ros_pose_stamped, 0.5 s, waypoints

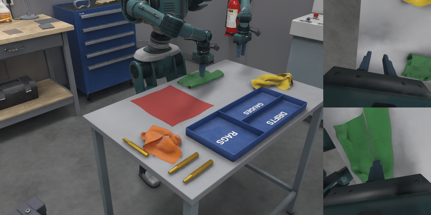R 300 18 37, -1 1 -100, 100 0 -1, 0. L 344 297 92, 1 0 -100, 0 -100 0, 33. Base. Camera 1262 -1114 665, -66 57 -49, 66 75 -2
right_pose: {position: {x: 0.3003, y: 0.0184, z: 0.0366}, orientation: {x: -0.707, y: -0.707, z: 0.001, w: 0.009}}
right_gripper: {position: 0.0000}
left_pose: {position: {x: 0.3436, y: 0.2967, z: 0.0917}, orientation: {x: 1.000, y: 0.002, z: 0.006, w: 0.001}}
left_gripper: {position: 0.0332}
base: {forward: 0.0000, left: 0.0000, turn_left: 0.000}

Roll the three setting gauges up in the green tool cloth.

right_pose: {position: {x: 0.3177, y: 0.0186, z: 0.0312}, orientation: {x: -0.707, y: -0.707, z: 0.001, w: 0.009}}
left_pose: {position: {x: 0.3437, y: 0.2967, z: 0.0917}, orientation: {x: 1.000, y: 0.002, z: 0.006, w: 0.001}}
base: {forward: -0.0002, left: 0.0000, turn_left: 0.000}
